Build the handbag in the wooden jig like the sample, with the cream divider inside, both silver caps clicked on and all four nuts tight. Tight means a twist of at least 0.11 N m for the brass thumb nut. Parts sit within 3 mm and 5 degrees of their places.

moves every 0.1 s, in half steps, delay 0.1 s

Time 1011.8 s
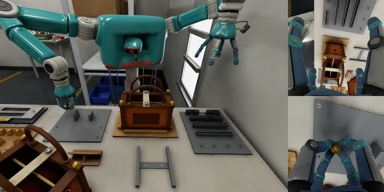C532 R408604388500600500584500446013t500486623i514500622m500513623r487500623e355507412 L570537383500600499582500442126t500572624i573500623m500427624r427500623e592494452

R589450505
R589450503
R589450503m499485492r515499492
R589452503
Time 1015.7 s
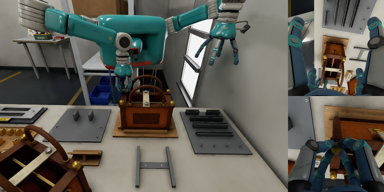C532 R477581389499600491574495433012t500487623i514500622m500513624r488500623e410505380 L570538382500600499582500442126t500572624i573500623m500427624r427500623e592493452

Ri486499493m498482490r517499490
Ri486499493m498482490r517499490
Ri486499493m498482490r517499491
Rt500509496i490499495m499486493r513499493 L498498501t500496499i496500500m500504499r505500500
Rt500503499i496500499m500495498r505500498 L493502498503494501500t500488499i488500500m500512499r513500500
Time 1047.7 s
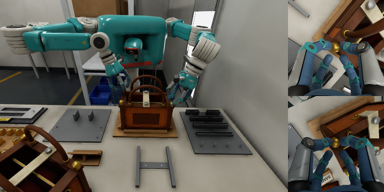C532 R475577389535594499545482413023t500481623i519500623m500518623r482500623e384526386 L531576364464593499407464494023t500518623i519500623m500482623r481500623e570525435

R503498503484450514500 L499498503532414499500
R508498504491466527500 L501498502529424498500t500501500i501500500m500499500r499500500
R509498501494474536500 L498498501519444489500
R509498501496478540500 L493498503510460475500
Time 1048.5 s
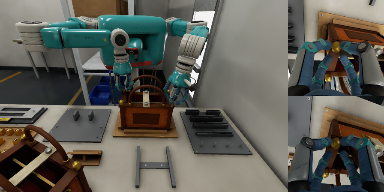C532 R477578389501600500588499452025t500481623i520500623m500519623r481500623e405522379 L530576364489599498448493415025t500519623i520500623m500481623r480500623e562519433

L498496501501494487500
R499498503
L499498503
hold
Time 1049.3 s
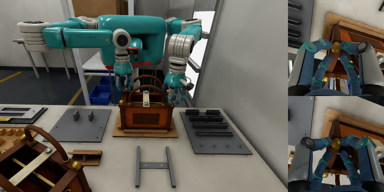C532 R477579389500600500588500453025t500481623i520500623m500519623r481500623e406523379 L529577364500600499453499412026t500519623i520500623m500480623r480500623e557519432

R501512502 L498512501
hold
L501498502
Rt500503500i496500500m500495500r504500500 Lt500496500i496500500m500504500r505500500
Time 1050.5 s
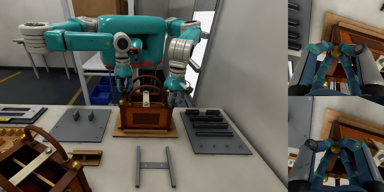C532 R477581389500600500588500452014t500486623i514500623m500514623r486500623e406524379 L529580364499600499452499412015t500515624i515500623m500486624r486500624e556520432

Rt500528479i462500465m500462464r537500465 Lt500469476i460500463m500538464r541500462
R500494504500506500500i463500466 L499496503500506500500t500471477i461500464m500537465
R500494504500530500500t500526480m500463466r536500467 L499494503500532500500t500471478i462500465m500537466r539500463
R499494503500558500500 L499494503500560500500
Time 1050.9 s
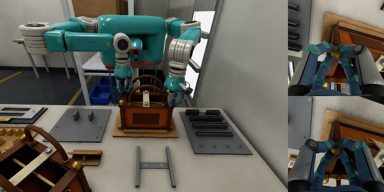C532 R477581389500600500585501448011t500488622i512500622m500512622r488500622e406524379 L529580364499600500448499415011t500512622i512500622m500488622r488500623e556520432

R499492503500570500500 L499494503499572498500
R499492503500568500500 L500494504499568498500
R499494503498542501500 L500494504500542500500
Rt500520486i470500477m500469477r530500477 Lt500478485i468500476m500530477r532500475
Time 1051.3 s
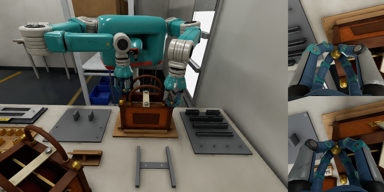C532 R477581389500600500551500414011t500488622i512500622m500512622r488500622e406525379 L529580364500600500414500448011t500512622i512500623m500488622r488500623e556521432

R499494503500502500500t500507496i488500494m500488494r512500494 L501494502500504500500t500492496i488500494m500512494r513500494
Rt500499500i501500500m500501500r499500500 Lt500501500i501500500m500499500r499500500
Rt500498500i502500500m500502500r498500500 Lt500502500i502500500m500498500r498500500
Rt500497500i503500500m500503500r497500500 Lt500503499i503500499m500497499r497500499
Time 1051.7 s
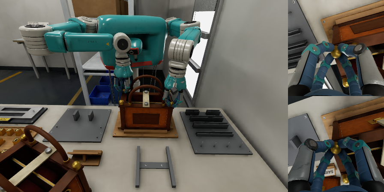C532 R477581389499600500549500413015t500486622i514500623m500514623r486500623e406525379 L529580364499600500413499451015t500514623i514500623m500486623r486500624e556521432

Rt500497499i503500499m500503499r497500499 Lt500503499i503500499m500497499r497500499
Rt500494500i506500500m500506500r494500500 Lt500507500i507500500m500493500r493500499
Rt500495501m500506500 Lm500494501
R501498502 L499498503t500504501r495500500
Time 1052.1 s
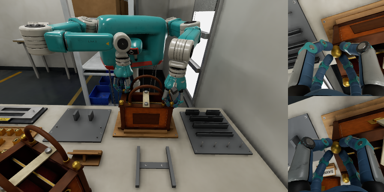C532 R477581389499600500549500413023t500481622i518500622m500518622r482500622e406525379 L529580364500600500413500451024t500519623i518500623m500482622r482500623e556521432

hold
R499498503500496500500 L499498503500494500500
R499498503500470500500i501500500 L499498503500468500500
R499498503500442500500e500494500 L499496503500442500500
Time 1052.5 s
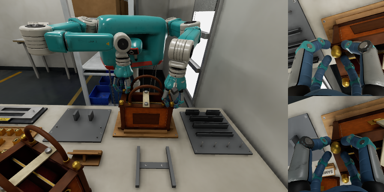C532 R477581389499600500553500415029t500479623i521500623m500522623r479500623e406525379 L529580364500600500415500447030t500522623i522500623m500479623r478500623e556521432

R501496502500430500500 L499496503500430500500
R501496502500432500500 L499498503500432500500
R499498503500458500500 L499498503500458500500
R498498501500486500500
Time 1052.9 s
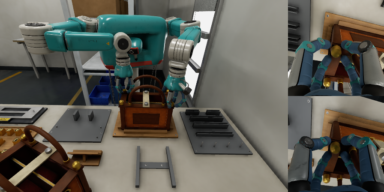C532 R477581389499600500587501451030t500479623i522500623m500522623r479500623e406524379 L529580364499600500451500413030t500522623i522500623m500479623r478500623e556520432

L500496500
Rt500504500i496500500m500497500r503500500 Lt500495500i496500500m500504500r503500500
Rm500496500r504500500 Li495500500r504500500
Rt500505500i496500500 Lt500494500m500505500
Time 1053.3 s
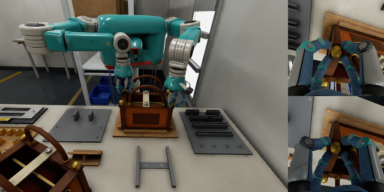C532 R477581389499600500588501452027t500480623i520500623m500521623r480500623e406524379 L529580364499600500452500412027t500520623i521500623m500480623r479500623e556520432

Rt500505500i495500500m500496500r504500500 Lt500494500i495500500m500505500r504500500
Rt500505500i495500500m500496500r504500500 Lt500495500i495500500m500505500r504500500
Rt500505500m500496500r504500500 Lt500499500i495500500m500505500r504500501
Rt500499500i495500500m500495500r504500500 Li495500500m500505500r504500500
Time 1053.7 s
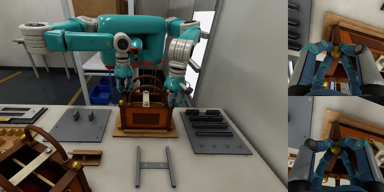C532 R477581389499600500588501452017t500486624i515500623m500516623r484500623e406524379 L529580364499600500452500413016t500515624i515500624m500485624r484500623e556520432

Rt500499500i495500500m500495500r505500500 Li499500500m500500499r505500500
Rt500503499i498500499m500499499r502500499 Lt500497499i497500499m500502499r502500499
Rt500515493i482500490m500483490r518500490 Lt500485492i481500489m500518489r518500490
Rt500525485i469500476m500470477r531500477 Lt500476484i467500476m500532477r531500477
Rt500523485r530500477 Lt500477485i468500476m500532477
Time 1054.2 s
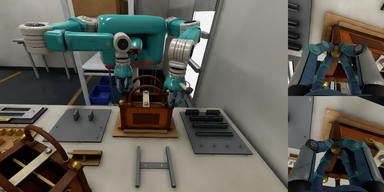C532 R477581389499600500588501452012t500487623i513500623m500513622r487500623e406524379 L529580364499600500452500413013t500514623i513500623m500487623r486500623e556520432

R501494502499506498500t500523484i469500475m500470477r531500476 L499496503500504500500t500476484i468500475m500532476r531500476
R501494502499532498500t500525482i467500472m500467473r533500473 L497496503500530500500t500474482i466500471m500534472r535500472
R501494502498558501500t500527479i464500467m500464468r536500468 L497494503498558501500t500472479i464500467m500536468r537500467
R501494502498572501500t500528477i463500465m500463466r537500466 L499494503498570501500t500471478i462500465m500538466r537500466
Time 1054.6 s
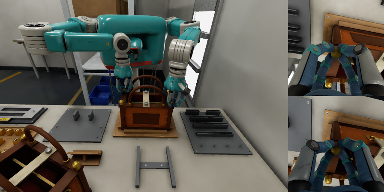C532 R477581389499600500575501433011t500488623i512500622m500513622r487500622e406524379 L529580364499600500433499426011t500512623i512500623m500488622r487500622e556520432

R501494502500568500500t500528478 L499494503500566500500i462500464
R499494503499544498500i463500466 L497494503500544500500i463500465
Rt500522485i470500477m500470477r530500477 Lt500478485i469500476m500531476r530500477
Rt500508496i488500494m500488494r512500494 L500494504t500492496i488500494m500512494r512500494
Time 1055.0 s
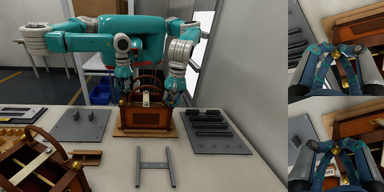C532 R477581389499600500550500413011t500488622i512500622m500513622r487500622e406525379 L529580364499600500413499451011t500512622i512500622m500488622r488500622e556521432

Rt500499500i501500500m500501500r499500500 Lt500501500i501500500m500499500r499500500
Rt500498500i502500500m500502500r498500500 Lt500502500i502500500m500498500r498500500
Rt500497499i503500499m500503499r497500499 Lt500503500i503500500m500497500r497500500
Rt500497499i503500499m500503499r497500499 Lt500504499i503500499m500497499r496500499
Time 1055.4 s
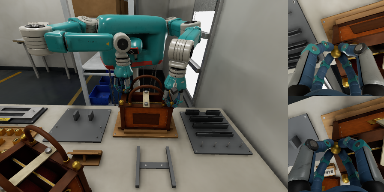C532 R477581389500600500549500413017t500485623i515500623m500515623r485500623e406525379 L529580364499600500413499451016t500515623i515500623m500485623r485500623e556520432

Rt500494500i507500500m500507500r494500500 Lt500507500i507500499m500493500r493500500
Rm500506501 Lt500505500
Rm500504501 Li505500501r496500501
Li502500501
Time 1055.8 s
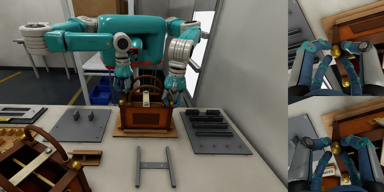C532 R477581389500600500549500413028t500480623i520500623m500521623r480500623e406525379 L529580364499600500413499451028t500521623i520500622m500480623r480500622e556520432

R499498503500496500500t500499500 L501496502500494500500
R499498503500470500500 L501496502500470500500
R499496503500440500500e500494500 L498498501500442500500
R500496500500428500500 L498498501500428500500
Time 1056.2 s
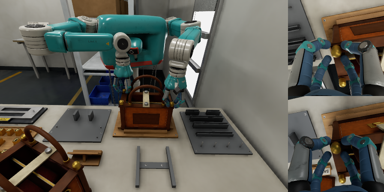C532 R477581389500600500562500422029t500478623i522500623m500521623r478500623e406525379 L529580364499600500422499438029t500521623i522500623m500478623r479500623e556520432

R500498500500432500500 L499498503500432500500
R499498503500458500500 L499496503500458500500
hold
hold
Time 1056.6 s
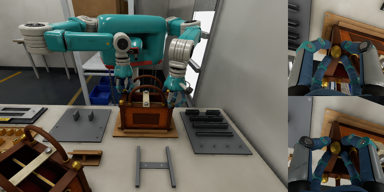C532 R477581389500600500588500452029t500478623i522500623m500521623r478500623e406524379 L529580364499600500452499412029t500521623i522500623m500478623r479500623e556520432

Rt500504500i496500500m500497500r504500500 Lt500497500i496500500m500504500r504500500
Rm500496500 L501498502t500496500i495500500m500505500r505500500
Rt500505500i496500500m500496500r504500500 Lt500496500i495500500
Rt500505500i495500500m500495500r505500500 Lt500496500i494500500m500505500r505500500
Rt500505500i495500500m500495500r505500500 Lt500496500i494500500m500505500r505500500
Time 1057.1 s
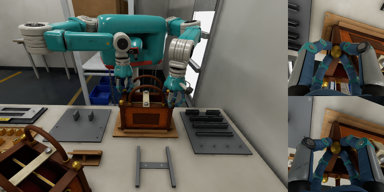C532 R477581389500600500588500452023t500482623i519500623m500518623r482500623e406524379 L529580364499600500452499412022t500518623i518500623m500482623r482500623e556520432

Rt500505500r505500500 Lt500496500i494500500m500505500r505500500
Rt500499500i495500500m500495500r505500500 Lt500499500m500505500r505500500
Rt500499500i495500500m500500499r500500499 Lm500501499r502500499
Rt500512494i484500491m500483491r517500491 Lt500488493i481500488m500517489r518500489
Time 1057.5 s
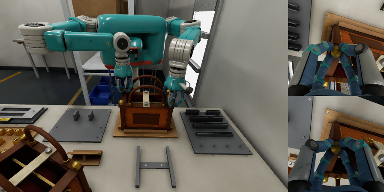C532 R477581389500600500588500452017t500485624i515500624m500515624r485500624e406524379 L529580364499600500452499413016t500515623i514500625m500486624r485500624e556520432

Rt500524485i470500477m500469477r531500477 Lt500477485i467500474m500531476r532500475
R499498503500504500500t500527481i466500469m500465471r536500470 L499496503500504500500t500470477i460500461m500538465r539500463
R498498501500530500500t500523484i470500476m500469476r532500475 L499496503500530500500t500472479m500537467
R500496500500558500500t500524482i468500473m500466472r535500471 L498496501500560500500m500536468
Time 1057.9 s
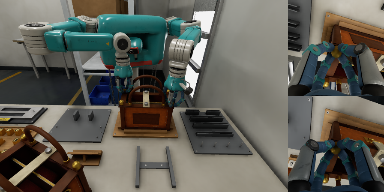C532 R477581389500600500585500448012t500488622i512500622m500513622r486500622e406524379 L529580364499600500448499414012t500514622i513500624m500489622r487500623e556520432

R499494503500570500500t500526480i465500469m500464469r537500468 L498494501500572500500i462500464r538500465
R499494503500568500500t500524483i468500474m500467473r534500473 L497494503500570500500
R501494502500542500500t500525481i466500469m500464468r536500468e502494499 L497494503500544500500
R501494502500516500500t500526479i464500467m500463466r537500466
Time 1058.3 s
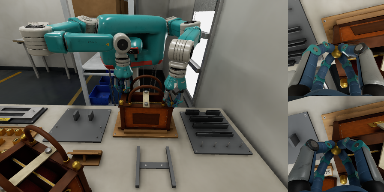C532 R477581389499600500552501415011t500489622i512500622m500513622r487500622e406525379 L529580364500600500414500448012t500514622i512500623m500489622r487500622e556520432

Li463500465m500534469
hold
R501492502t500521486i471500478m500470477r531500477 Lt500477485i470501477m500528479r532501476
Rt500508496i489500494m500488494r512500494 Lt500492496i488500494m500511495r513500494
Rt500499500i501500500m500501500r499500500 Lt500501500i501500500m500499500r499500500
Rt500498500i502500500m500502500r498500500 Lt500502500i502500500m500498500r498500500
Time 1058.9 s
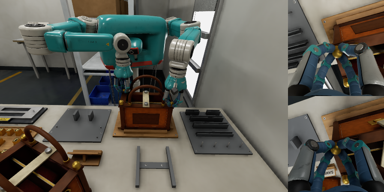C532 R477581389499600500549501413012t500488622i512500622m500513622r487500623e406524379 L530580364500600500413500451013t500515623i512500623m500489622r486500623e556521432

Rt500497500i503500500m500503500r497500500 Lt500503499i502500499m500498499r497500499
Rt500497499i503500499m500503499r497500499 Lt500504499i503500499m500497499r497500499
Rt500494500i507500500m500506500r495500500 Lt500506500i508500499m500493500r495500500
Rt500494500r495500500 Lt500503501i508500500m500492501
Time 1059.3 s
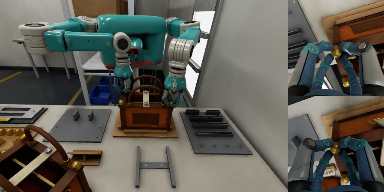C532 R477581389500600500549500413019t500484622i515500622m500516622r483500623e406524379 L529580364500600500413500451021t500519622i516500623m500485622r483500622e556521432

Rt500496501i505500501m500504501 Lm500494501
Rm500502501 Li502500501
Lr499500500
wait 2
L501498502500470500500
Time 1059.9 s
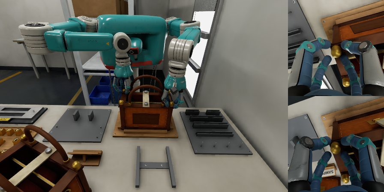C532 R477581389500600500549501413029t500479623i521500623m500521623r478500623e406524379 L529580364500600500413500451029t500521623i522500624m500478623r479500623e556520432

L501498502500438500500
L501496502500426500500
L499496503500432500500
L499496503500458500500
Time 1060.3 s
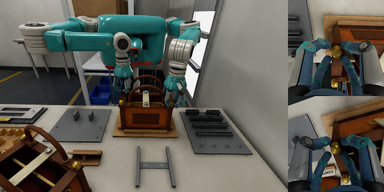C532 R477581389500600500549501413029t500479623i521500623m500521623r478500623e406524379 L529580364499600500437500423029t500521623i522500624m500478623r479500623e556520432

hold
hold
Lt500496500i495500499m500503500r504500500
Lt500495500i494500499m500504500r505500500
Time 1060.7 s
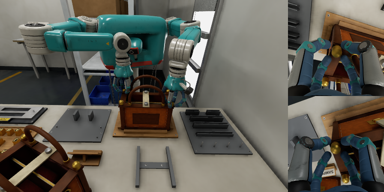C532 R477581389500600500549501413029t500479623i521500623m500521623r478500623e406524379 L529580364499600500452500412029t500521623i522500624m500478623r479500623e556520432

Lt500495500i494500500
Lt500495500i495500500m500504500r505500500
Lt500495500i496500500m500504500r505500500
Lt500500499i495500500m500504500r505500500
